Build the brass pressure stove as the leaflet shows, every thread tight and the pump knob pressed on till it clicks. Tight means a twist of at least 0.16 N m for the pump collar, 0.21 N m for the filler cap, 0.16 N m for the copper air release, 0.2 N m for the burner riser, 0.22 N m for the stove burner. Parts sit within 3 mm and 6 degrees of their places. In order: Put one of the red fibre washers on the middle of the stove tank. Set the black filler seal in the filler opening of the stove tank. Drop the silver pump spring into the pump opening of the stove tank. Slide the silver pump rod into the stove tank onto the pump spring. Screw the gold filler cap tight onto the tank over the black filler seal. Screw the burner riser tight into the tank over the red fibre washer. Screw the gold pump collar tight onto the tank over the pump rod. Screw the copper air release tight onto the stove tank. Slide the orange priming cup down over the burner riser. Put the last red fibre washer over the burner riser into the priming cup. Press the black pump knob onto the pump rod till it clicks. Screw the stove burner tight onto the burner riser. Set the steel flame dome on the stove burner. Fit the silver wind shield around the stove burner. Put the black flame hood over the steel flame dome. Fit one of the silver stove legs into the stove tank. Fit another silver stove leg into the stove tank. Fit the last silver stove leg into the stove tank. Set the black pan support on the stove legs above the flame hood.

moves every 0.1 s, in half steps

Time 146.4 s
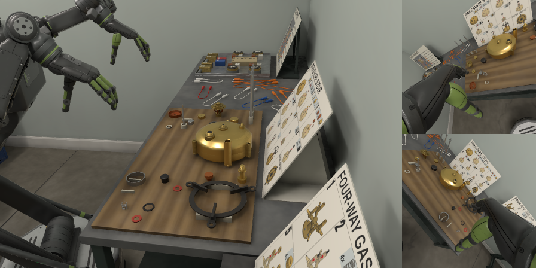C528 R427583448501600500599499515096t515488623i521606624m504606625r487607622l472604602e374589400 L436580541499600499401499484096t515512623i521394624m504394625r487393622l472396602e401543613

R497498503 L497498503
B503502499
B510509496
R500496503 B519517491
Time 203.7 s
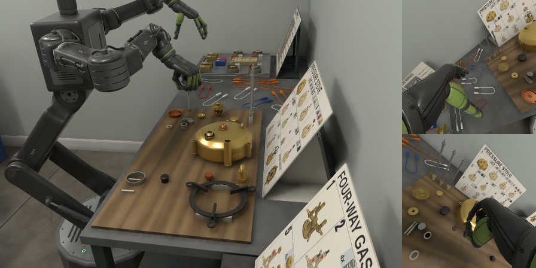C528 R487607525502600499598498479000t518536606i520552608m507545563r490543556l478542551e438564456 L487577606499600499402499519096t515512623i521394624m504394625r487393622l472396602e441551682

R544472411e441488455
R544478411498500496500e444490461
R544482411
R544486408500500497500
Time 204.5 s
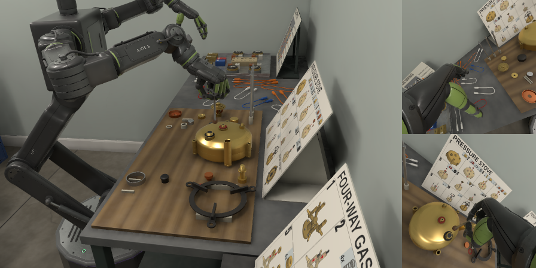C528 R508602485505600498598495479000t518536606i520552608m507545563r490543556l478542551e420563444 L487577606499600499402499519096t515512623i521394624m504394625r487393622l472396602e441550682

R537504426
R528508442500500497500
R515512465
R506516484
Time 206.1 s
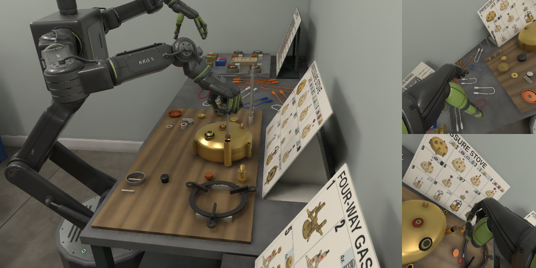C528 R515607472507600498598493480000t518536606i520552608m507545563r490543556l478542551e419565444 L487577606499600499402499519096t515512623i521394624m504394625r487393622l472396602e441550682

R497496503
hold
hold
R497502500
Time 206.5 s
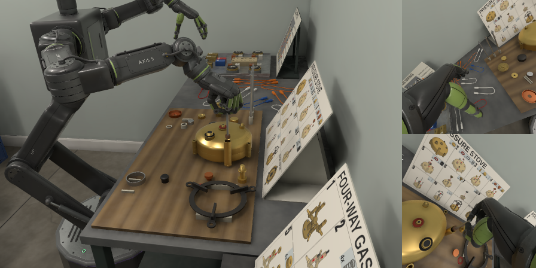C528 R515607472507600498598493480000t519536606i519552608m507545563r490543556l478542551e419565444 L487577606499600499402499519096t515512623i521394624m504394625r487393622l472396602e441550682

R499506501
R497508503
R497508503
R497508500
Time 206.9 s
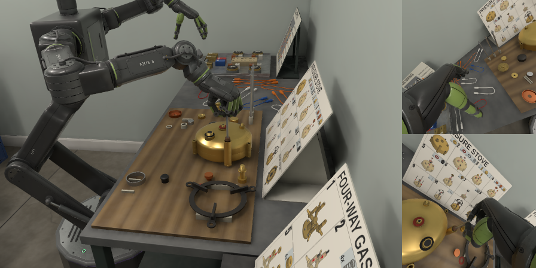C528 R515609472507600498598493480000t519536606i519552608m507545563r490543556l478542551e419566444 L487577606499600499402499519096t515512623i521394624m504394625r487393622l472396602e441550682

R499508501
R499508501
R499508501
R499508501
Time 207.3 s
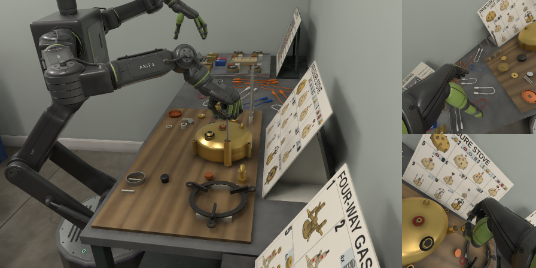C528 R515611472507600498598493480000t519536606i519552608m507545563r490543556l478542551e419566444 L487577606499600499402499519096t515512623i521394624m504394625r487393622l472396602e441550682

R499510501e503496500
R499510501
R497506500
R496506502
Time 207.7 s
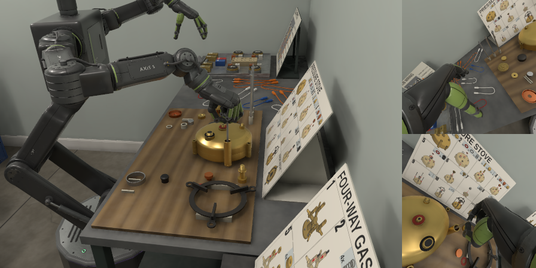C528 R515614472507600498598493480000t519536606i519552608m507545563r490543556l478542551e419566444 L487577606499600499402499519096t515512623i521394624m504394625r487393622l472396602e441551682

R497508503
R499508501
R499508501
R497508503
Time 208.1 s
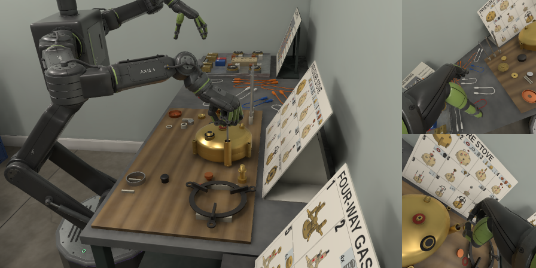C528 R515616472507600498598493480000t519536606i519552608m507545563r490543556l478542551e419567444 L487577606499600499402499519096t515512623i521394624m504394625r487393622l472396602e441551682

R497508503
R499508501
R499508501
R497508503
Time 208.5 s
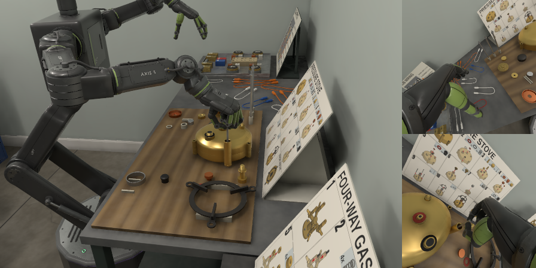C528 R515619472507600498598493480000t519536606i519552608m507545563r490543556l478542551e419567444 L487577606499600499402499519096t515512623i521394624m504394625r487393622l472396602e441551682

R497508503
R499508501
R499508501
R497508500
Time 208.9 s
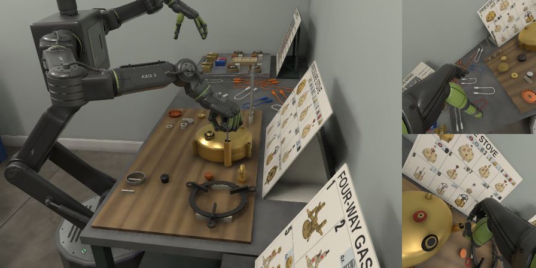C528 R515621472507600498598493480000t519536606i519552608m507545563r490543556l478542551e419568444 L487577606499600499402499519096t515512623i521394624m504394625r487393622l472396602e441551682

R497508500
R499508501
R499508501
R497508503t500504498
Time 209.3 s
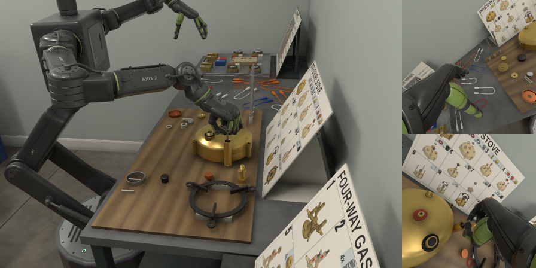C528 R515623472507600498598493480000t519536606i519552608m507545563r490543556l478542551e419569444 L487577606499600499402499519096t515512623i521394624m504394625r487393622l472396602e441551682

R496506502
hold
R499498501
R499498501
hold
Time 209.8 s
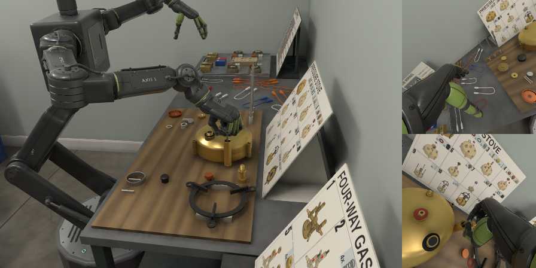C528 R515624472507600498598493480000t518536606i519552608m507545563r490543556l478542551e419569444 L487577606499600499402499519096t515512623i521394624m504394625r487393622l472396602e441551682

Rt500503499i501497498
Rt500501499i500499499
Rt500499500i500501500
Rt500497500i499503500
Rt500495501i499505500
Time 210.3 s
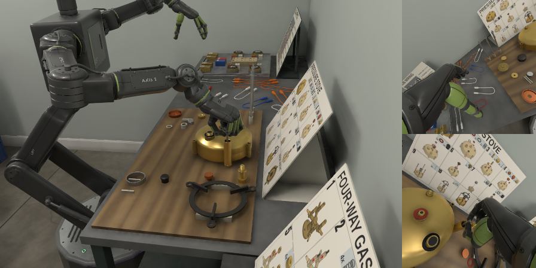C528 R514625472507600498598493480000t518535606i519554608m507545563r490543556l478542551e419569444 L487577606499600499402499519096t515512623i521394624m504394625r487393622l472396602e441551682

Rt499490501i498513500m500499505r500498504l500498504
Rt500494500i499511500m500499506r500499503l500499503
Rt499498500i499506500m500500506r500498506l501498506
R499494501m499500506r500499504l500500503
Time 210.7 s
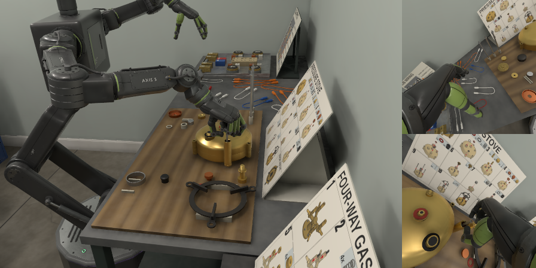C528 R514625472507600498598493480013t518527607i517566608m507544569r490542560l478540554e419569444 L487577606499600499402499519096t515512623i521394624m504394625r487393622l472396602e441551682

R497480503t500501500m499499505r500500504l500500503
R496462504r500500502l500500502
R490444518500494500500m500500502r500500502
R485436535500484500500r500500502
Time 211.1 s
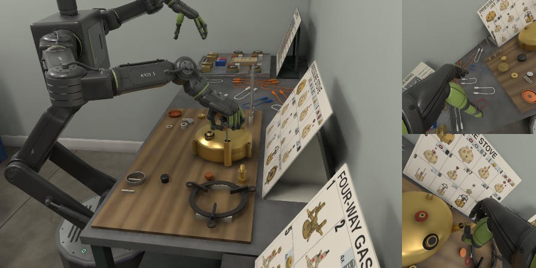C528 R514618473507600498598493481012t518528607i517566608m506543573r490541564l478540558e418567444 L487577606499600499402499519096t515512623i521394624m504394625r487393622l472396602e441551682

R477438565500470500500r500500502l501500501
R470450588499460501500r500499501
R468462602499454501500r500499501e514486505
R471472608499450504500l500499501e525486508
